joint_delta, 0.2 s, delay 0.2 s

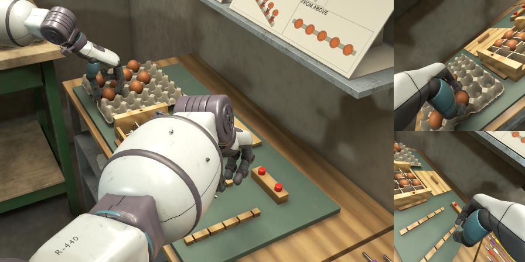R joints 125 75 -99 111 75 -51 24, 718 -383 174, 0 0 -100, 96 29 0, 19, tips 21 38 153, 30 78 155, 6 77 155. L joints 86 60 -65 115 50 -65 42, 725 239 83, 0 0 -100, -97 23 0, 19, tips 21 -30 153, 23 -86 155, 9 -54 87. Torso joints 417. Base. Camera 258 -919 801, 47 66 -58, 83 -56 2

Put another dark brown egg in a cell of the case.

R500500500500500500500501i500500500 L502501501502503498500485t501490498i501510498m500500493 B500500500
